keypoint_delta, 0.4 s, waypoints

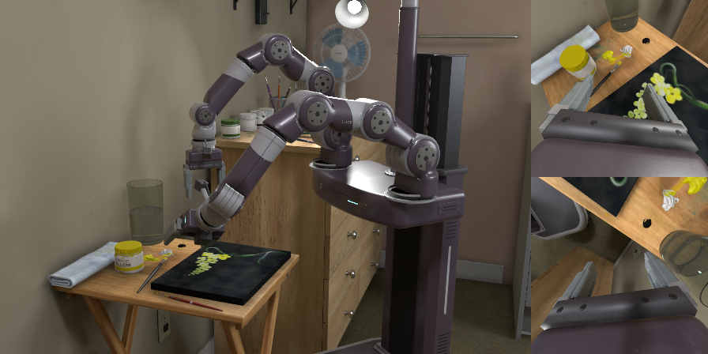R -173 452 1669, 1 100 0, -93 1 -38, 85. L -196 509 1416, -49 63 60, 86 29 41, 88. Camera 1278, 0 24 97, 100 0 0

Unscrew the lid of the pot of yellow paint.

R485502478506500455491499548 L469530504426446519473480446
